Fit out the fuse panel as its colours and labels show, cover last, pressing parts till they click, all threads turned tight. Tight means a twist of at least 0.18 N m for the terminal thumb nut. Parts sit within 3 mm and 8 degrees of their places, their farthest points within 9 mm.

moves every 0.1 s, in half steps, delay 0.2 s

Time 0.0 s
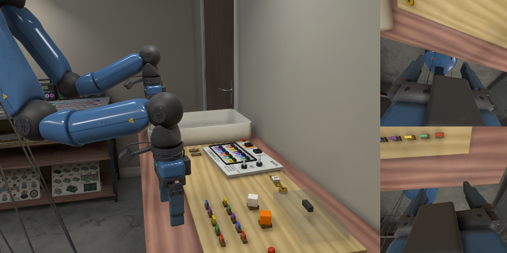C517 R488597402500600500529500404094e411546423 L466576524500600500529500404094e390541531

hold
R497498499500502500500 L504498500500502500500
R494498496499506498500 L513494503500508500500
R487494491498516496500 L534488506500516500500
R479490484496526497500 L558482509500526500500
R466486472496532496500 L573478513500534500500
R453482463496536493500 L576476514500536500500
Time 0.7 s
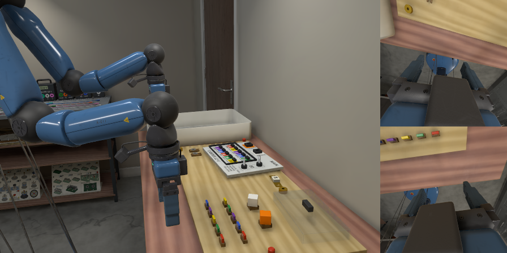C517 R486596401501600499523499403094e409547423 L470575525500600500523500403094e393539531

R440476456496538493500 L561480510499528498500
R433468450496538493500 L534486506499518498500
R427464447496536493500 L514494502
R424462446497536495500 L503496501502502499500
R427464447499538494500 L500498500
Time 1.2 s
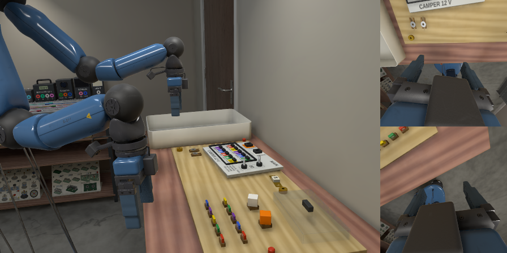C517 R471589389507600494486495401094e397550424 L487570528500600500496500400094e408527532

R431466447498538492500
R435470450498536492500
R440476456498536492500
R451482464498536492500
R463486471498534492500
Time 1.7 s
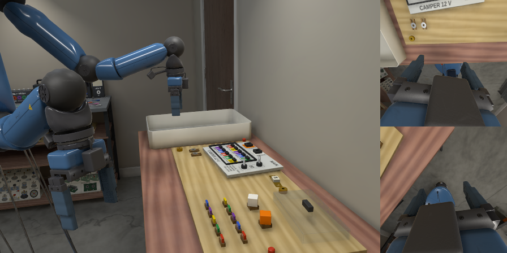C517 R452580375512599490452497412094e386552425 L487570528500600500495500400094e409527532

R475490481499526494500
R486494489500516496500
R496498496501508497500
R499500498
hold
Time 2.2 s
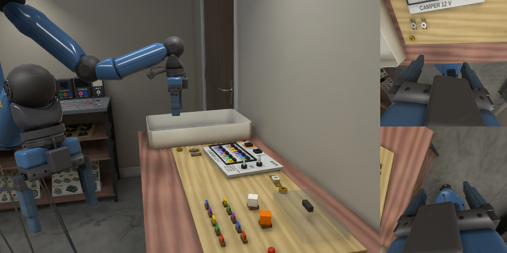C517 R444577369515598486432500426094e382553427 L487570528500600500495500400094e409527532

hold
hold
B502500502
B506501507
B511503515
B516505522
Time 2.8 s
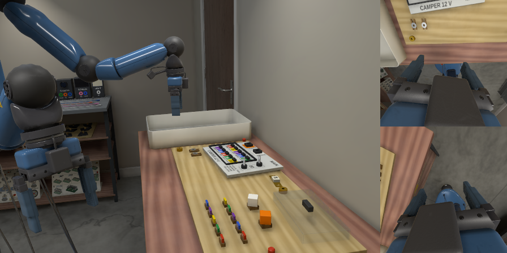C517 R445577370516598486432500426094e382553427 L487569528500600500496500400094e409527532

B522506528
B526507533
B529508538
B531509542
B533509544
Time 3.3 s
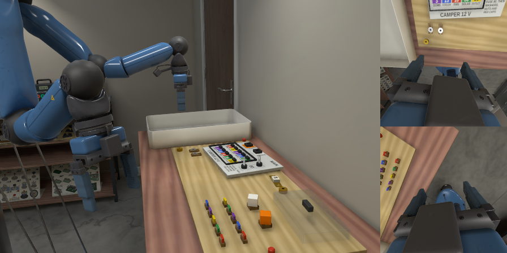C517 R465577387517598488440500420094e395553436 L491570549500600500506500400094e412527543

B533509545
B533509544
B532509543
B531509540
B528508537
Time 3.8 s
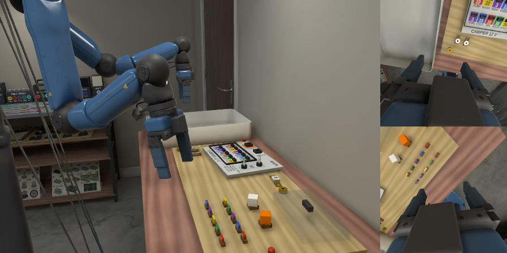C517 R494577420519598491454500411094e417553457 L492570585500600500523500403094e416527565

B524507532
B519505526
B514504519
B509502512
B504501506
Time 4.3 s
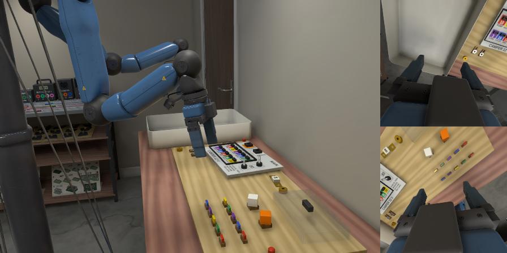C517 R512577448519598493466500406094e431553475 L490570611500600500535500406094e416527583

hold
hold
hold
hold
hold
